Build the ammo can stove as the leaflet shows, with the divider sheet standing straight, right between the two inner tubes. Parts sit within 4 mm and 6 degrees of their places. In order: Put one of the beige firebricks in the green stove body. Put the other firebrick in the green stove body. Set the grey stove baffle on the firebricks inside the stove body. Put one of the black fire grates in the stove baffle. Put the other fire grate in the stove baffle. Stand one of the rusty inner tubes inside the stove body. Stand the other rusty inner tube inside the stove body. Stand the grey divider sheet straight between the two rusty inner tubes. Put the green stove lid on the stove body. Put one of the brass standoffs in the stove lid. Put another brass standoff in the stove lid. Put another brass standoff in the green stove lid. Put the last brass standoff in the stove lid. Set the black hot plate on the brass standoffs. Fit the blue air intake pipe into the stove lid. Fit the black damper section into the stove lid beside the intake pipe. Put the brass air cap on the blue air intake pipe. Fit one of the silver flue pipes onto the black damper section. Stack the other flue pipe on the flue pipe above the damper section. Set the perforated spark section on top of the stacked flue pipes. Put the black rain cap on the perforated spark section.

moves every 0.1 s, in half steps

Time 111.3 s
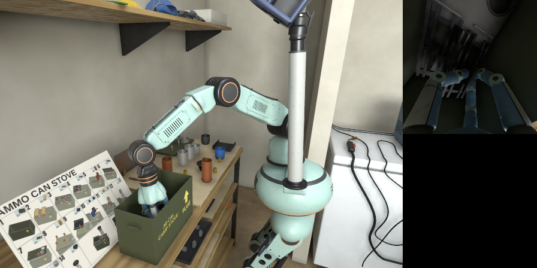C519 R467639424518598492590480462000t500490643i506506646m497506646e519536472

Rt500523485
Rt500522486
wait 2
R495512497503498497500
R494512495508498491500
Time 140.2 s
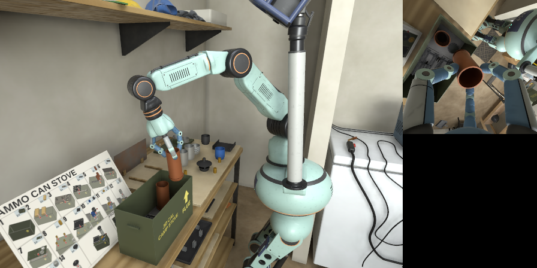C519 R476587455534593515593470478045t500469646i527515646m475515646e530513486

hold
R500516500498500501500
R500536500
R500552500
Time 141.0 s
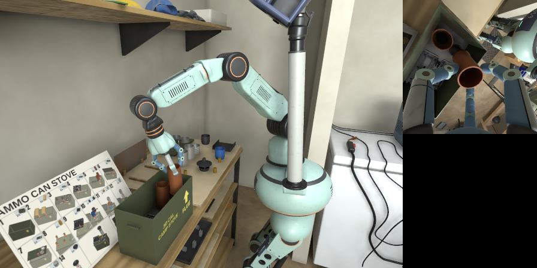C519 R477605455534593515593470478045t500469646i527515646m475515646e527516485

R499566498
R500562500
R500558500
R500544500i482493493
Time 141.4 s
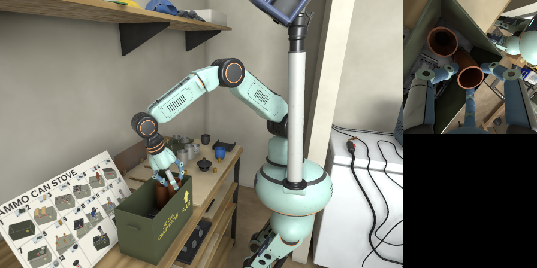C519 R477619454534593515593470478045t500469646i527515646m475515646e523521483

R502530499
R500512500
R500502500
hold
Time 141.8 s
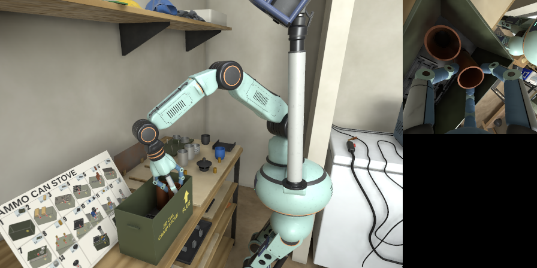C519 R477623454534593515593470478045t500469646i527516646m475515646e522523483

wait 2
R500500500
R498504501499500498500
R498508501
R500510500
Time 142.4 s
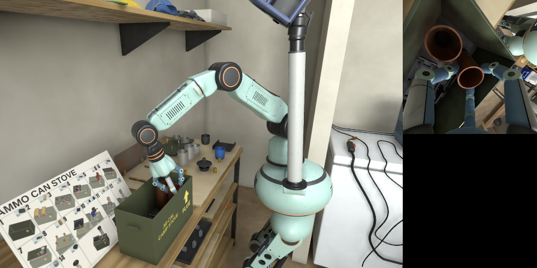C519 R477625454535593514592469478045t500469646i527516646m475515646e522524483

R500508500
R500508500
R500508500
R500510500
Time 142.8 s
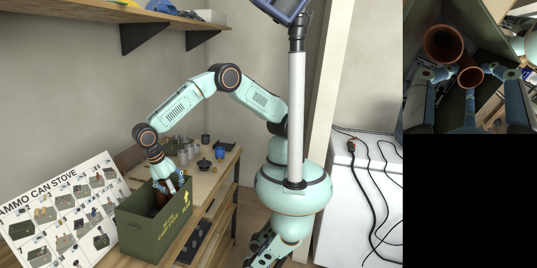C519 R477627454534593514592469478045t500469646i526516646m475515646e521525482

R500510500
R500508500
R500498500
hold
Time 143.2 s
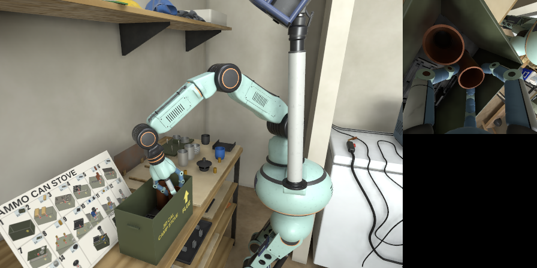C519 R477627455534593514592469478045t500470646i527517646m475516646e521525482

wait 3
Ri481493493
Rt500506498i490496497m509496497
Rt500499500i500499500m501500500
Rt500498500i502501500m498501500
R500500500t500496500i503502500m497502500
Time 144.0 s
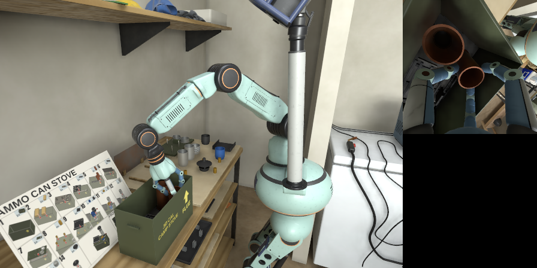C519 R477627455534593514592469478049t500468646i529517646m473517647e521525482

Rt500494500i505503500m494503500
Ri505503500m494502500
Ri505502500
hold
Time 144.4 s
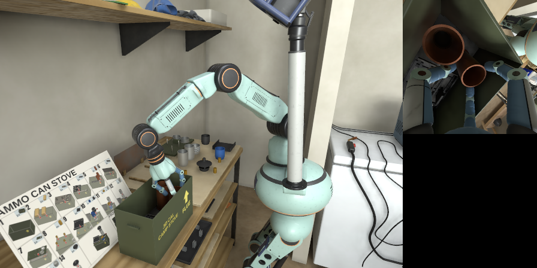C519 R477627455535593514592469478061t500462646i534520646m468519646e521525482

R500494500
R500484500m498501500
R500470500i498499500
R500456500i498498500
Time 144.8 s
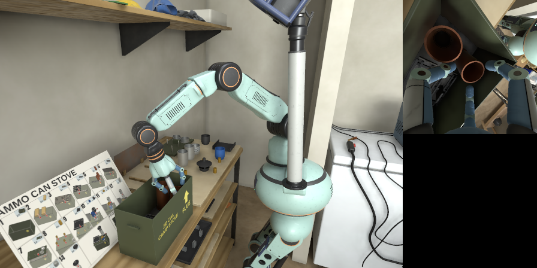C519 R476624455534593514592469478063t500462646i536521646m466519646e522524483

R502446499
R502440499m500501500
R500444500i499500500m501500500
R498458501i499500500
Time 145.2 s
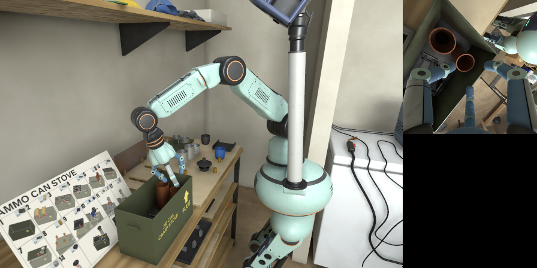C519 R477611455534593514593469478062t500462646i534519646m466520646e525519485

R498474501
R500490500
hold
hold
hold
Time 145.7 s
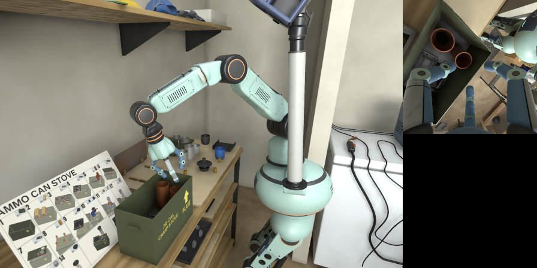C519 R476608455534593514592469478061t500462646i534519646m467519646e526518485

hold
R493488511505510503500t500511500i490494500m510494500
R483478526509522508500
R469482549513540515500t500511500i490494500m510494500
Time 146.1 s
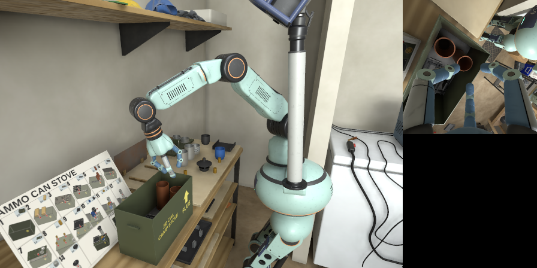C519 R474605458532594515590474466043t500472646i526515647m474515647e526517486

R456492568516556520500t500506498i491495497m509495497
R447498581518566524500t500502501i497498500m503498500
R444504584518570526500t500508498i489494496m511494496
R444508586518572526500t500500501i501501501m499501501
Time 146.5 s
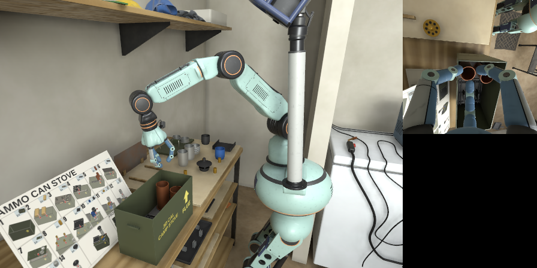C519 R462605476522596514564496424025t500478645i517510645m483510645e525515494

R446510583516572525500
R446512583512574526500i505503502m495503502
R444514586510574526500
R444512586510574526500
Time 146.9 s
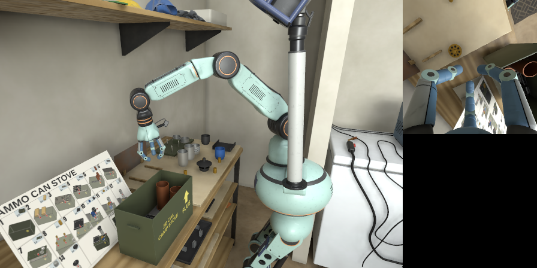C519 R450608495512598513513511401033t500476646i521512646m479512646e523516503

R446512583508572527500
R445512581504572526500
R446512583501574525500
R444514586499576525500
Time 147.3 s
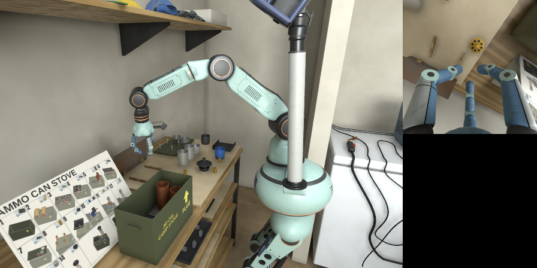C519 R437611513501599512456511411033t500475646i521512646m479513646e519519510

R446514583497574526500
R446514583497574526500
R444512586495574525500
R446512583491572526500
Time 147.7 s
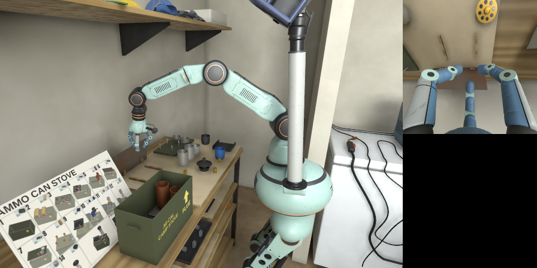C519 R425614531489599512414497449033t500475646i521512646m479513646e515524519

R446514583489574526500
R446514585487574525500
R446512583487572525500
R450512578486566523500
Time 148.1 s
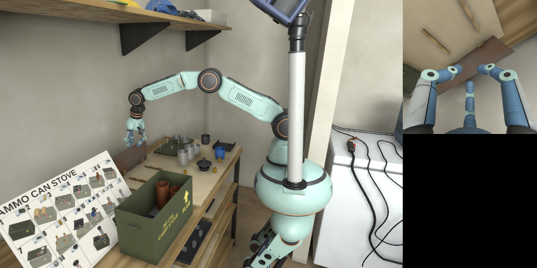C519 R413617550478597512403478503033t500475646i521512646m479513646e510533527

R454512568484558522500
R466508552486544517500
R479506534493530511500
R488502516497516505500
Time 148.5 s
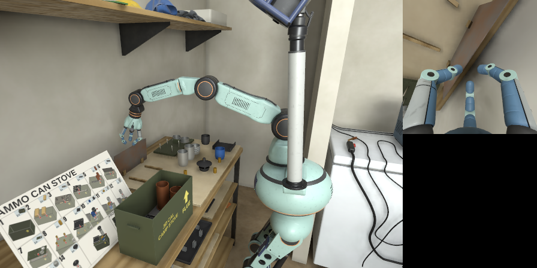C519 R406619560472595511411470533033t500475646i521512646m479513646e507542534

hold
R500500500
hold
hold
hold
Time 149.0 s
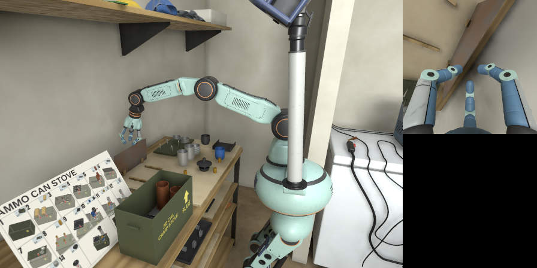C519 R406619560472595511411469534033t500475646i521512646m479513646e507543534

R505512503
R509524503
R507534504
R502536501
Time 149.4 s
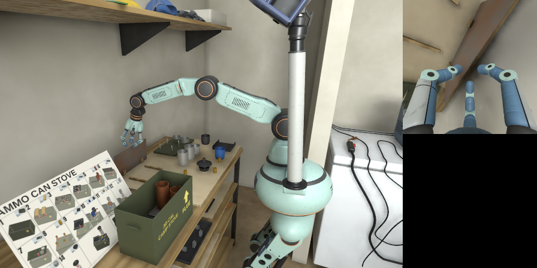C519 R407623561472595512411469534033t500475646i521512646m479513646e507543534

R500534500
R500524500
R500514500
hold
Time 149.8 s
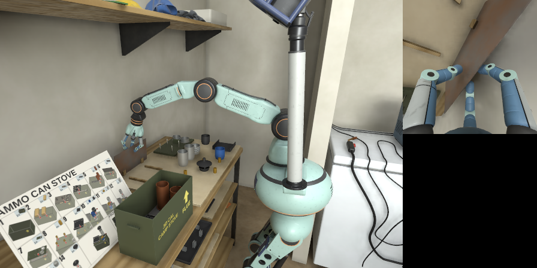C519 R407629561472595512411469534033t500475646i521512646m479513646e506545534

hold
hold
Rt500504500i497498500m503498500
hold
Rt500504500i496498500m504498500
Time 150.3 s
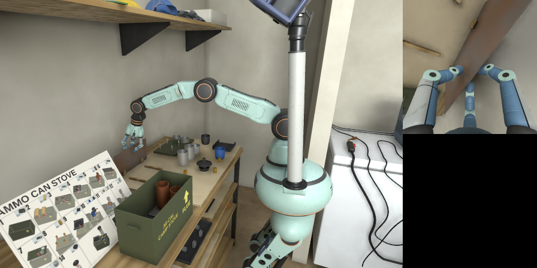C519 R407629561472595512411469534027t500479646i519511646m481511646e506545534

Rt500504500i496498500m504498500
Rt500504500i496498500m504498500
Rt500504500i496498500m504498500
Rt500504500i496498500m504497500
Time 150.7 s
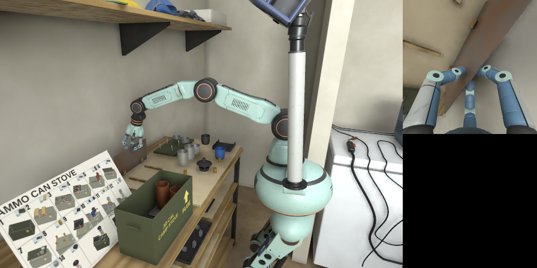C519 R407629561472595512411469534018t500484646i515509646m485509646e506545534

Rt500504500i496498500m504497500
Rt500504500i496497500m504497500
Rt500504500i496497500m504498500
Rt500504500i496497500m504498500
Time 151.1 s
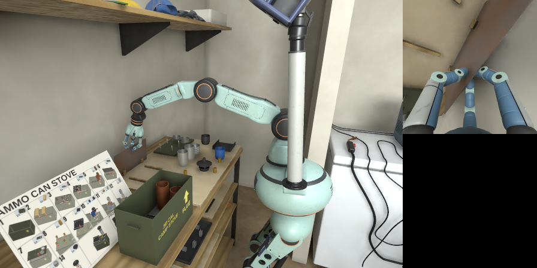C519 R407629561472595512411469534008t500488646i510506647m490506647e506545534

Rt500504500i496498500m504498500
Rt500499500i495497500m504497500
Ri495497500m505497500
Rt500502500i498498499m502498499
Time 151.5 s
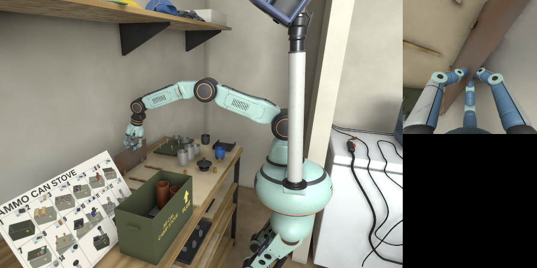C519 R407629561472595512411469534003t500488647i507504648m493504648e506545534

Rt500514494i486491490m514491490
Rt500524486i474485477m526485477
Rt500529479i468481467m532481467
R500498500t500528480i469481469m531481469
Ri469481469m531481469
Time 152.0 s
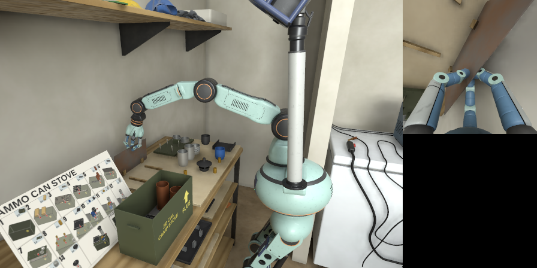C519 R407629561472595511411470534000t500492646i505504646m495504645e506545534

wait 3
R500496500
R500494500
R500492500
hold
hold
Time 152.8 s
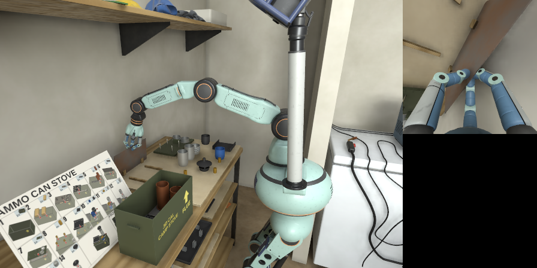C519 R407628561472595511411470534000t500492645i505504646m495504646e506545534

R500498500t500526482
hold
R500500500
R500482500
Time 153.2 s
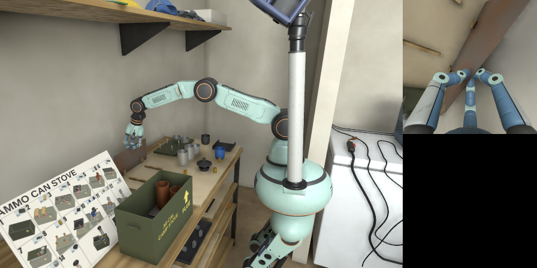C519 R407628561472595511411470534000t500493645i505504646m495504646e506545534

R500462500
R504442499
R513434496
R524420491
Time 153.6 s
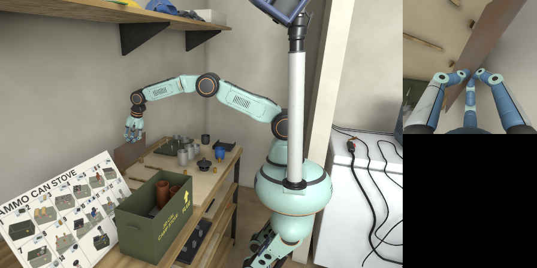C519 R409616560472595512411469534000t500493645i505504646m495504646e509539534

R537404485
R544398474
R548402465
R549412454499500496500m531481470
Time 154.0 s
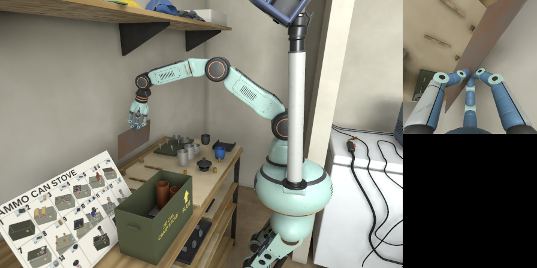C519 R418595554472595512411469534000t500493645i505504646m495504645e518522530

R550416443
R549426433497500497500
R550438424496500495500
R548450417498500494500
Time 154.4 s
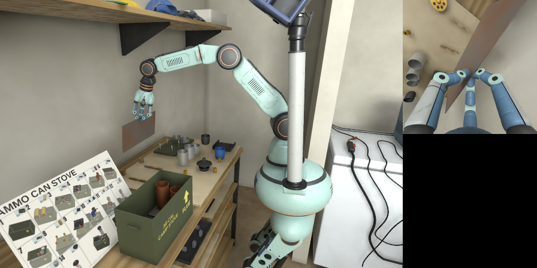C519 R429581539474596510410472534000t500493645i505504646m495504646e529509524

R546462409498500492500
R544472403498500492500
R544480403498500492500
R543484399496500495500
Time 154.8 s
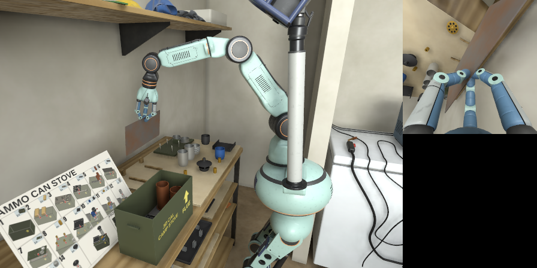C519 R439576518479597509409477535000t500493645i505504646m495504646e537502516

R541488400496500495500
R541486400498500492500
R541486400498500492500
R541486400496500493500
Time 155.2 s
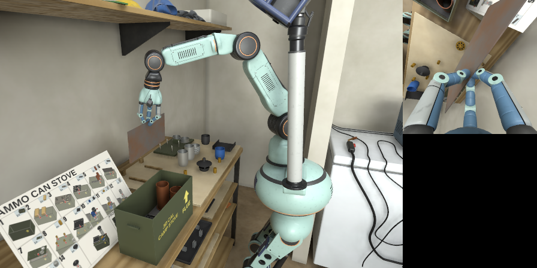C519 R447573496484598508408482535000t500493645i505504646m495504646e542499509

R543488399496500493500
R541488400496500493500
R541488400496500493500
R540490398498500494500
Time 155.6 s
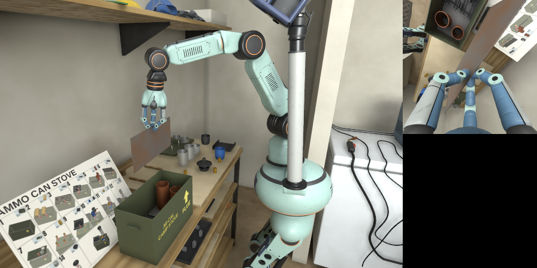C519 R457571474488599506407487535000t500493645i505504646m495504646e544498502

R538492399498500494500
R536500399496500493500
R533508400496500493500
R523522410496500495500
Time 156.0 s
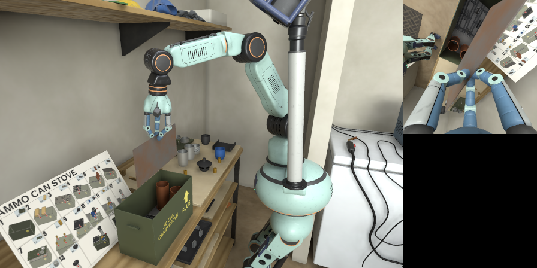C519 R464573451493600505407492536000t500493645i505504646m495504645e544500494

R512532423497500497500
R502536451
R493530477499500498500
R494516493
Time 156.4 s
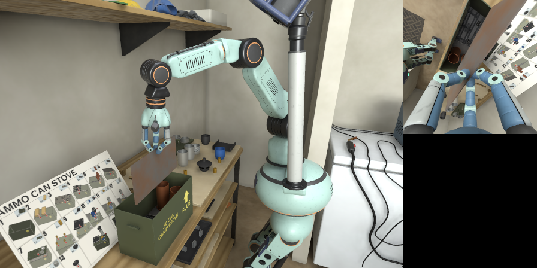C519 R464581442495600504407494536000t500493645i505504646m495504645e540504487

R498504501
hold
hold
hold
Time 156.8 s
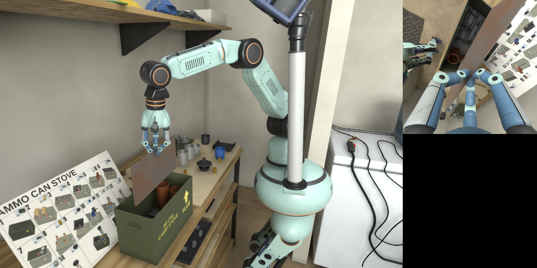C519 R464581442495600504407494536000t500493645i505504646m495504645e540505487

hold
hold
hold
hold
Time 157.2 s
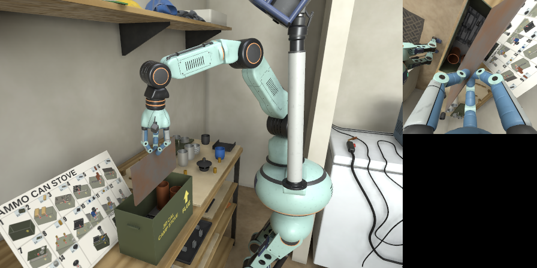C519 R464581442495600504407494536000t500493645i505504646m495504645e540505487

R502498499
hold
hold
hold
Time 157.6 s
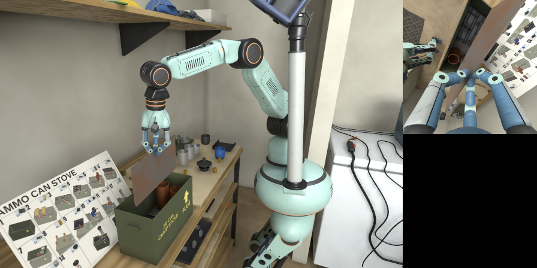C519 R464581442495600504407494536000t500493645i505504646m495504645e540505487

R499500504494500502500
R498504509489500505500
R498506509489502505500
R500510506493502504500
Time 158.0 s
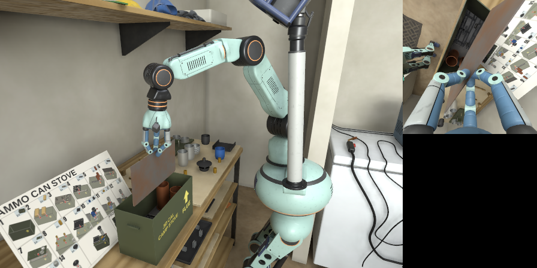C519 R464583443492600498407493537000t500493645i505504646m495504645e541503490

R499514504
R501518502498500501500
R501516502
R504514505
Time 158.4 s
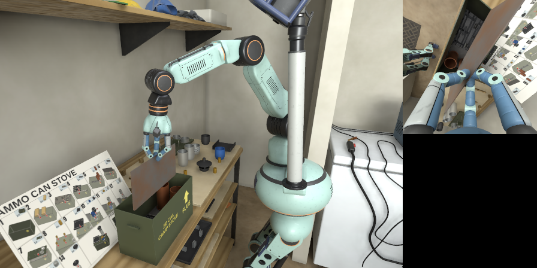C519 R464587444491600497407493537000t500493645i505504646m495504645e541503491

R505510511
R504506513
R503506510502500499500
R501510504
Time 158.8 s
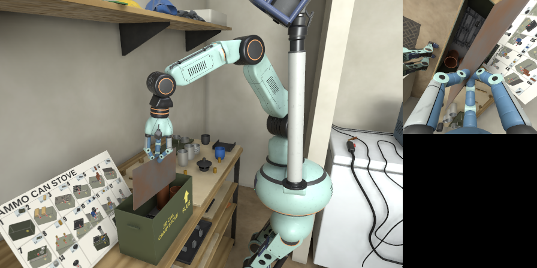C519 R464590446491600497407493537000t500493645i505504646m495504645e541502491

R502512499504500499500
R502512499504500499500
R499510496504500499500
R498508492506500498500
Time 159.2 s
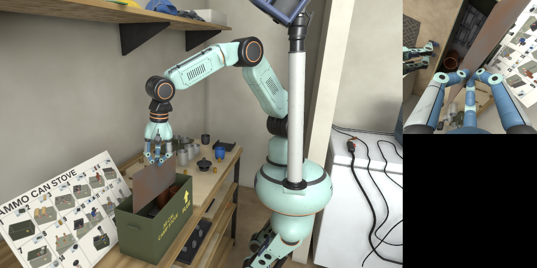C519 R464593445492600500407493537000t500492645i505504646m495504646e540504490

R498508492
R498506492504500499500
hold
hold
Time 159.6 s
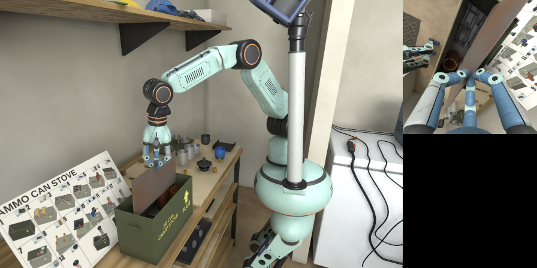C519 R464594444493600502407492537000t500492645i505504646m495504645e538506488

hold
hold
hold
hold
hold
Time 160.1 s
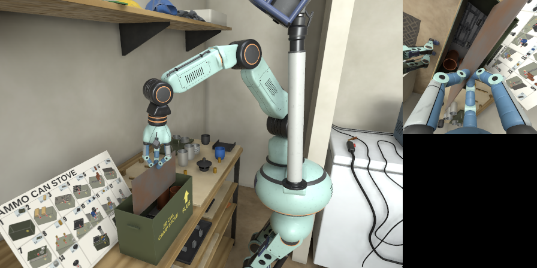C519 R464594444493600502407492537000t500492645i505504646m495504645e538505488

R499502496505498496500
R496506495508498493500
R496518495
R499528498504500499500
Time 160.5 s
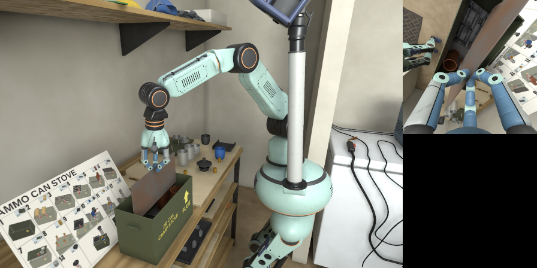C519 R463598443496600506407494536000t500492645i505504646m495504645e536508485

R501532502
R500532500
R500532500
R502532501
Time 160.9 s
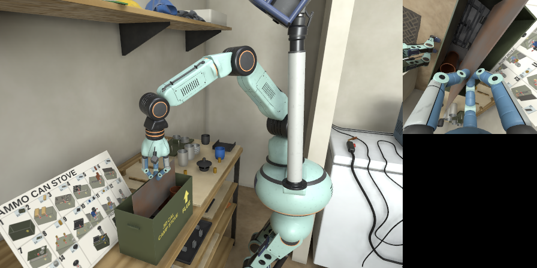C519 R463606443496600507407494536000t500492645i505504646m495504645e534511484

R502528501
R500522500
R500510500
hold
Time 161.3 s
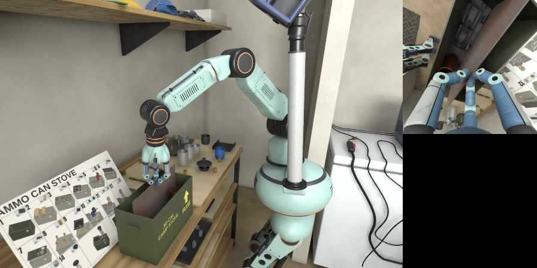C519 R463610443496600507407494536000t500492645i505504646m495504645e532512483

hold
hold
hold
R500500500499500498500
